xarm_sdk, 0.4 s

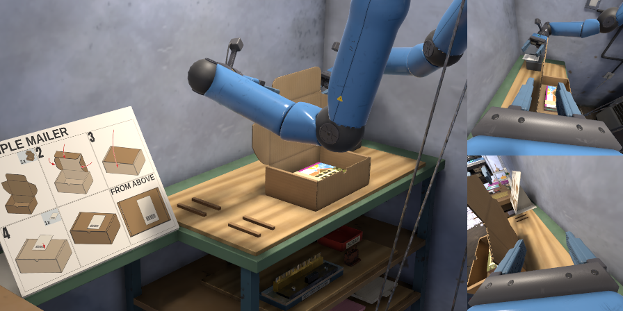R 631 -172 1044, 22 91 -35, 97 -23 -1, 80. L 493 127 1135, 16 -92 -34, -99 -15 -5, 45. Base. Camera -796 1324 1606, 72 -61 -34, -65 -76 0
right.set_servo_cartesian([630.9, -171.8, 1043.9, -178.3, -69.6, 74.9])
right.set_gripper_position(723)
left.set_servo_cartesian([493.4, 127.5, 1134.6, -171.4, -69.6, -89.2])
left.set_gripper_position(409)
base.move(0.0, 0.0, 0.0)

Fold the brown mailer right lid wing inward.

right.set_servo_cartesian([630.1, -172.5, 1044.4, -178.4, -69.7, 75.1])
left.set_servo_cartesian([503.7, 128.7, 1139.2, -172.6, -71.5, -89.1])
base.move(0.0, 0.1, 0.0)
